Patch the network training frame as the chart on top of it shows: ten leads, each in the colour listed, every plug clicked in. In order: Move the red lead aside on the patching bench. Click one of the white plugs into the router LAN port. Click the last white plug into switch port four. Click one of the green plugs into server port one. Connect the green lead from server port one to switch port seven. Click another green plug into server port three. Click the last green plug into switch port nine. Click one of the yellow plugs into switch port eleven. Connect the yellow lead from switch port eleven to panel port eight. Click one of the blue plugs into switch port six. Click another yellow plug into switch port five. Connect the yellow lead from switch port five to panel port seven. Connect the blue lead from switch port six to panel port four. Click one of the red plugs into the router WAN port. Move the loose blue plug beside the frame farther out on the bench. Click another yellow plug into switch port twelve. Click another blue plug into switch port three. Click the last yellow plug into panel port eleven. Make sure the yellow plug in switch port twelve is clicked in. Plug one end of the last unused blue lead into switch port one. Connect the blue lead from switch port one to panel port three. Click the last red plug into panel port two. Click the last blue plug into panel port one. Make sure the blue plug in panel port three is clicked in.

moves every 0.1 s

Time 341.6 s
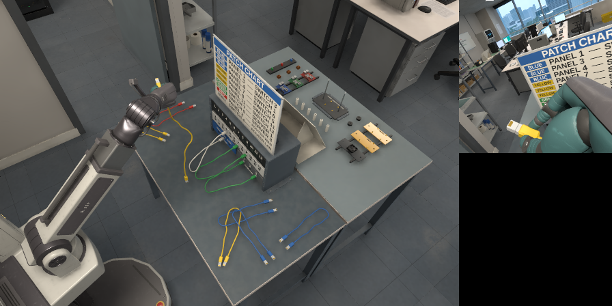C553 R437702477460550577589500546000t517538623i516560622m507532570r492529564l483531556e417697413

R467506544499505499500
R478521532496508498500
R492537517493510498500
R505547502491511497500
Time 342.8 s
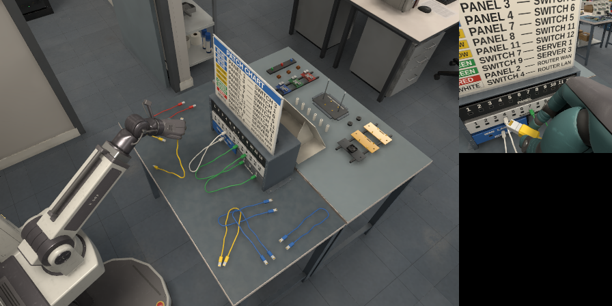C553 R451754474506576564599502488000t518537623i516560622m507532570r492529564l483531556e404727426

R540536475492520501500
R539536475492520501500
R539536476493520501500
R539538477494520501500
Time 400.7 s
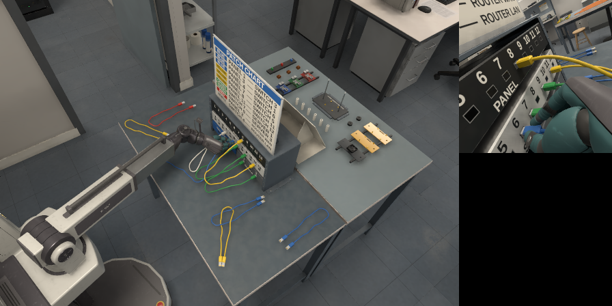C553 R500813504574542552557501418000t515545621i515567623m507533570r492528564l483531556e431792480

R500499497t503516490i505472491m500501507r500501505l500501505
R499499497t500492500i500493499m500502512r499503508l500500511
R499498497t499484501i498502500m500503513r499502510l499501513
R498496497t498484501
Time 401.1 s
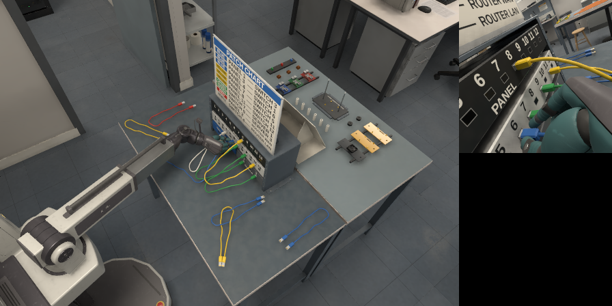C553 R500813503575543551556501417000t516536621i517565623m507535581r492531573l482531565e431791479

R495496496i497504500m500502506r499501505
R489491492500501501500t500496500i499502500r500500503
R481487486500503502500t501501500
R471492476498509505500i500499500
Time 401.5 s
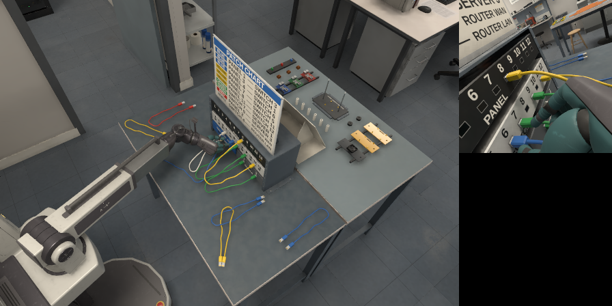C553 R493809498575544548553502415011t515527622i515568623m507536587r491531579l481532570e426787476

R463500467497515509500t500501500r500500499
R461505463497519511500
R462508463497521513500
R466513461496521514500
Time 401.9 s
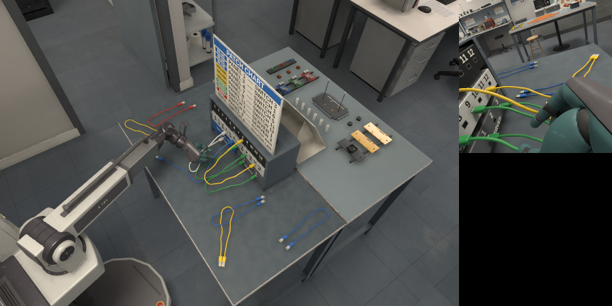C553 R476812481577559525527505404009t515527622i515567623m507536587r491531578l482532570e415782473

R470517459496520513500
R477521456497520513500
R483524455498520514500
R486527454498520513500
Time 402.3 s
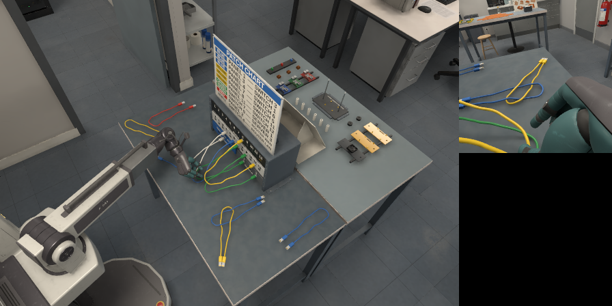C553 R466820463570572504502504400009t515527622i515567623m507536587r491531578l482532570e415783468

R488528455498520512500
R490525460498518511500
R492520467499515509500
R496512481499509505500
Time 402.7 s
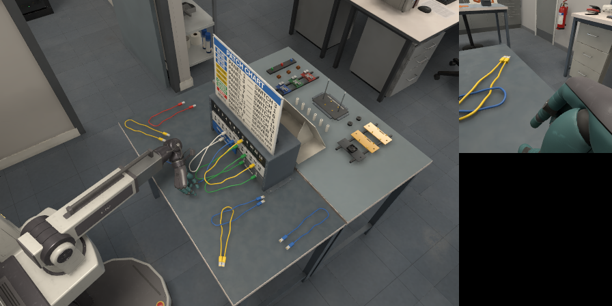C553 R461832444556581486475501403009t515527622i515567623m507536587r491531578l482532570e421789460

hold
R501501500500501501500
hold
hold
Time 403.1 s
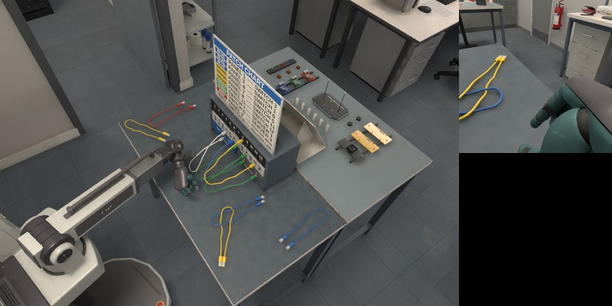C553 R460832444555582485473500404009t515527622i515567623m507536587r491531578l482532570e422790459

B501504500
B503512500
B505521500
B507529500
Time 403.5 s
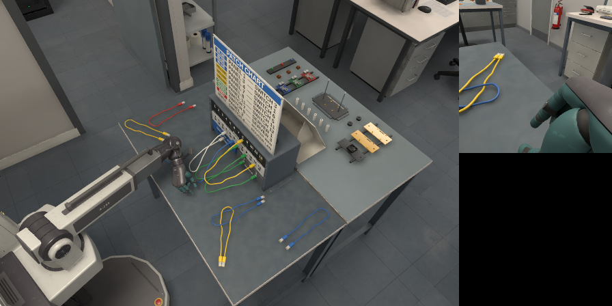C553 R457832449555582485473500404009t515527622i515567623m507536587r491531578l482532570e419790464

B509536500
B511543500
B512549500
B513555500
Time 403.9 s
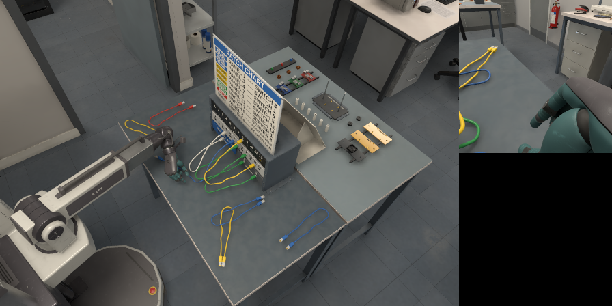C553 R445832466555582485473500404009t515527622i515567623m507536587r491531578l482532570e409790479

B515560500
B516564500
B516566500
B516567500
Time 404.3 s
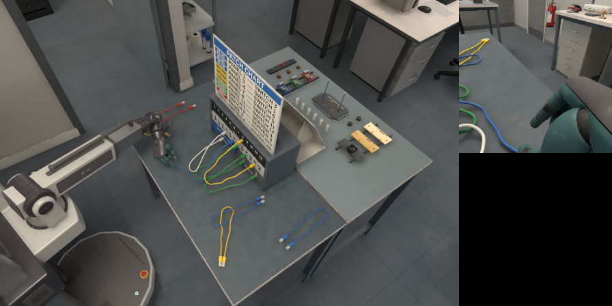C553 R429832490555582485473500404009t515527622i515567623m507536587r491531578l482532570e392790503

B517567500
B517566500
B516564500
B515561500
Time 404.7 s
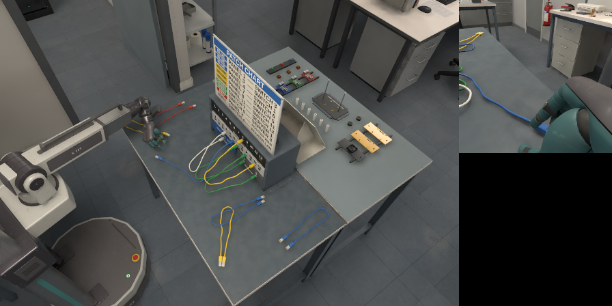C553 R412832515555582485473500404009t515527622i515567623m507536587r491531578l482532570e376790528

B514557500
B513552500
B511546500
B509538500
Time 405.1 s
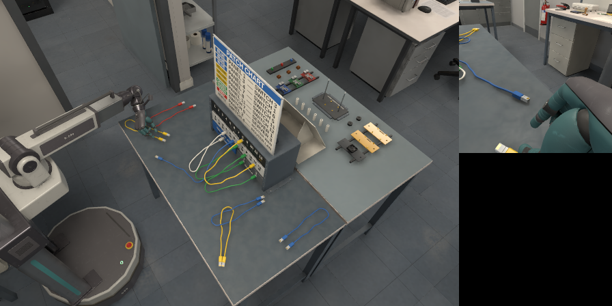C553 R399832533555582485473500404009t515527622i515567623m507536587r491531578l482532570e362790547

B508531500
B506523500
B503515500
B501507500
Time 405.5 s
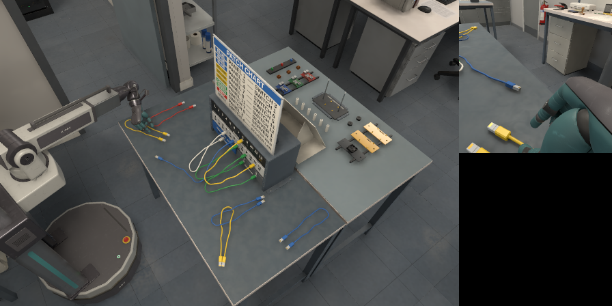C553 R394832541555582485473500404009t515527622i515567623m507536587r491531578l482532570e356790556

hold
hold
hold
hold
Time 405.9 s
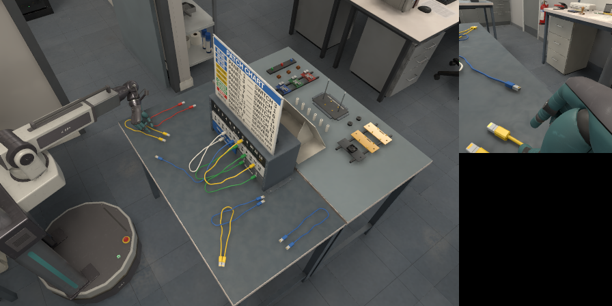C553 R394832541555582485473500404009t515527622i515567623m507536587r491531578l482532570e356790557

R510506495500504501500
R520512491501508502500
R524514490501509503500
R522514490501508503500
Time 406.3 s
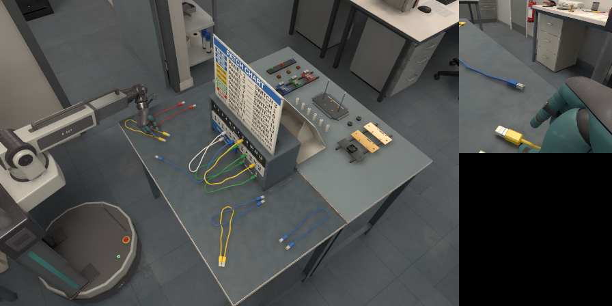C553 R402837537551584480463500407009t515527622i515567623m507536587r491531578l482532570e366793556

R518517491501507502500
R513520494500505501500
R507515497
R503507499
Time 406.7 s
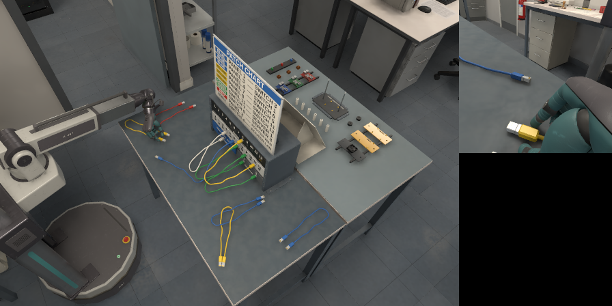C553 R406844534548584477457500410009t515528622i515567623m507536587r491531578l482532570e374799555

R501502500
hold
hold
R501502500t500503500i501496499
Rt500504500i501494499
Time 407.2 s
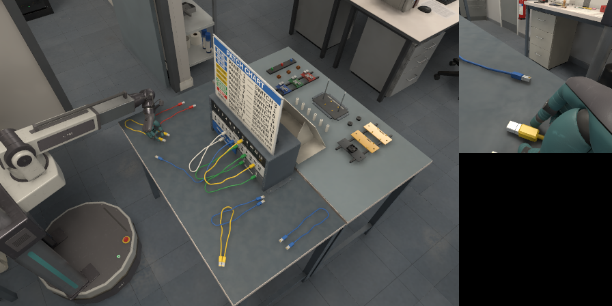C553 R406844535549584477457500410008t516528622i515566623m507536587r491531578l482532570e374799555

Rt499504500i500497499
Rt499504500i500501500
Rt499505500i500503501
Rt499505500
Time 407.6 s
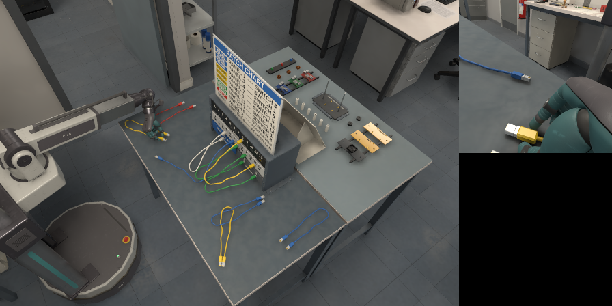C553 R406844535549584477458500409006t516529622i516564622m507537587r491531578l482532570e374799555

R501502499t499506500i499506501
Rt499507499
Rt499508499
Rt499508499
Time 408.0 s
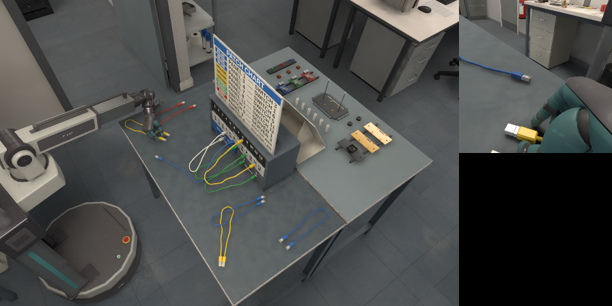C553 R406844535549584478458500409008t516530623i515570623m507537587r491531578l482532570e374799555

hold
Rt498507499
R501502499500500501500t498508499
hold
Rt498508498
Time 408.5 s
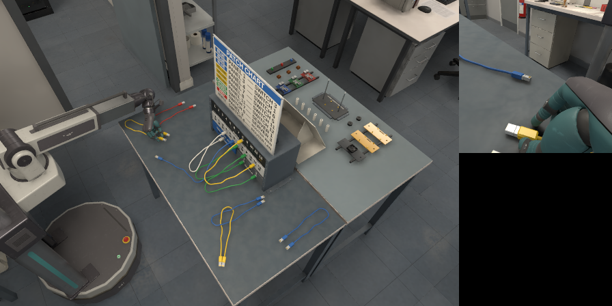C553 R406844535548585478458501409003t517535624i515570623m507537587r491531578l482532570e374798555

Rt498508498
hold
Rt498506499
Rt498505499
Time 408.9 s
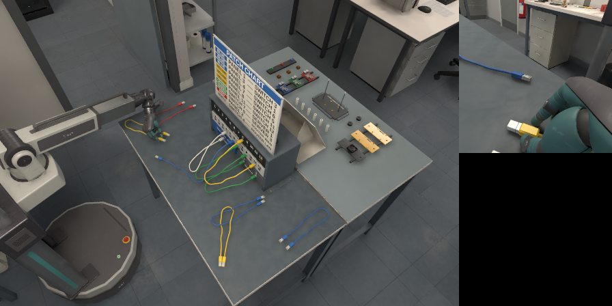C553 R407844535548585478458500409000t517539623i515570623m507537587r491531578l482532570e374799555

Rt498503498i501493499
Rt499513494i502483497m500499497r500499497l501500498
Rt501523488i504473493m500498496r500499496l502499496
Rt502530483i505469489m500498496r500499496
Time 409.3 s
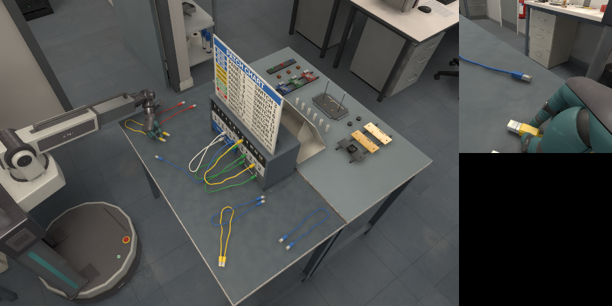C553 R407844535548585478458500409000t518541622i515564622m507536585r491531576l482532568e374799555

Rt502526486i505474491m500498496r500499496l502500496
R500502500t500518492i502483496m500498496r500499496l502500496
R501503500t499513494i502488497m500498496r500499496l501499496
R501501500t499515494i502486497m500498496r500499496l501499496
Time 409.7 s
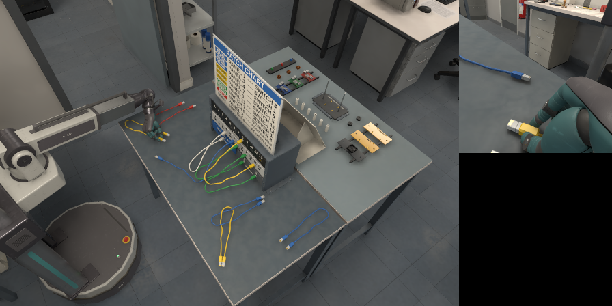C553 R406844535548585477458500409000t518541622i515565623m506534582r492530572l484531563e374799555

R501495500t500518492i503482495m500499496r500499496l500499496
R501486500t500520490i503478494m500499496r500499496
R501478500t500513494i502487497m500499496r500499496l500500498
R501478500m501499496r500500496l501501498
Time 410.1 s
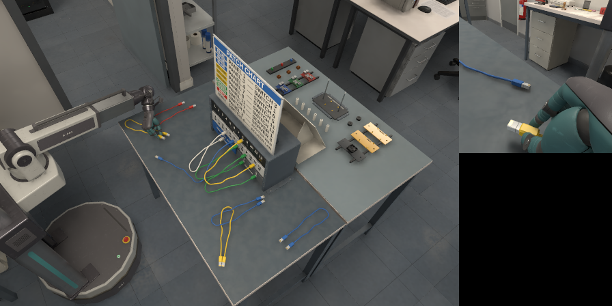C553 R406838535548585478458500409000t517541622i515565623m506533578r492528567l483530558e374794555

R500481500m501499496r500500496
R501488500m500499496l500501499
R501495500m500499496r500500497
Rm500499496
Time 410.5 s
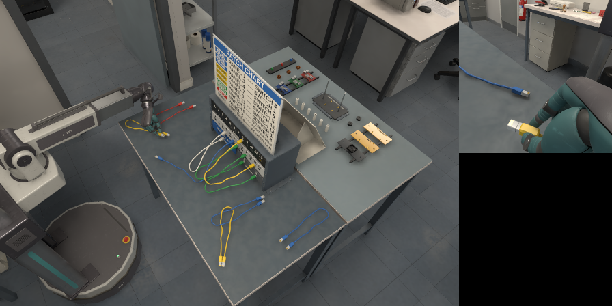C553 R406833534548585478458500409000t517541621i515565623m507532573r492528564l483531556e374789555

Rm500500496
hold
R498491502500498499500
R494476506499495498500
R490462509499491497500
